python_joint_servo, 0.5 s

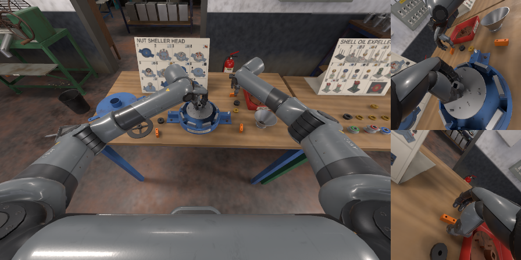R joints 59 36 -52 56 47 -53 35, 788 -240 49, 0 0 -100, 100 -2 0, 48, tips 17 15 123, 27 80 124, 6 79 125, -13 41 66. L joints 51 34 -51 100 51 -66 19, 604 -22 92, 0 -1 -100, -69 72 -1, 17, tips 17 -27 123, 25 -61 125, 6 -60 125, -14 -43 56. Torso joints 627. Base. Head 0 54. Camera 124 0 552, 58 0 -81, 0 -100 0
right.servo_j([1.030, 0.633, -0.906, 0.985, 0.812, -0.934, 0.605])
right.gripper.move(0.048)
right.move_thumb(0.017, 0.015, 0.123)
right.move_index(0.027, 0.080, 0.124)
right.move_middle(0.006, 0.079, 0.125)
right.move_ring(-0.013, 0.041, 0.066)
left.servo_j([0.888, 0.598, -0.884, 1.752, 0.889, -1.147, 0.329])
left.gripper.move(0.017)
left.move_thumb(0.017, -0.027, 0.123)
left.move_index(0.025, -0.061, 0.125)
left.move_middle(0.006, -0.060, 0.125)
left.move_ring(-0.014, -0.043, 0.056)
torso.move(0.627)
base.move(0.000, 0.000, 0.000)
head.move(0.001, 0.948)

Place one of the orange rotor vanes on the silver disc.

right.servo_j([1.016, 0.632, -0.900, 0.954, 0.905, -0.870, 0.424])
right.gripper.move(0.031)
right.move_thumb(0.017, 0.025, 0.123)
right.move_index(0.025, 0.069, 0.124)
right.move_middle(0.006, 0.069, 0.125)
left.servo_j([0.863, 0.590, -0.902, 1.736, 0.863, -1.115, 0.322])
left.gripper.move(0.002)
left.move_thumb(0.020, -0.054, 0.114)
left.move_index(0.024, -0.043, 0.118)
left.move_middle(0.006, -0.048, 0.119)
head.move(0.003, 0.947)
